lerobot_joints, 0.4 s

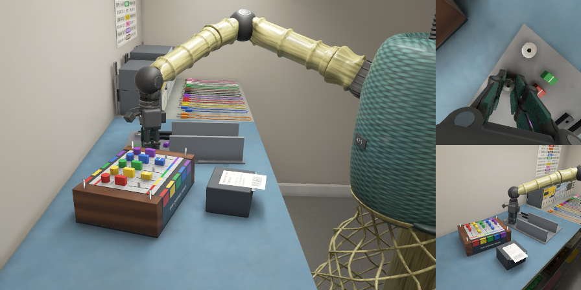R joints 112 41 57 96 -75 -71 31, 793 -225 29, 0 0 -100, 29 -96 0, 20. Torso joints 573. Base. Camera 708 902 511, -11 -92 -38, -99 10 4
{"j1.pos": 112.5, "j2.pos": 41.0, "j3.pos": 56.8, "j4.pos": 96.3, "j5.pos": -74.6, "j6.pos": -70.8, "j7.pos": 30.9, "grip.pos": 18, "t1.pos": 572.8, "forward.pos": 0.0, "left.pos": 0.0, "turn_left.pos": 0.0}

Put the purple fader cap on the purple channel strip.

{"j1.pos": 112.4, "j2.pos": 40.9, "j3.pos": 56.9, "j4.pos": 96.2, "j5.pos": -74.5, "j6.pos": -70.8, "j7.pos": 30.9, "grip.pos": 28, "t1.pos": 572.7, "forward.pos": 0.0, "left.pos": 0.0, "turn_left.pos": 0.0}
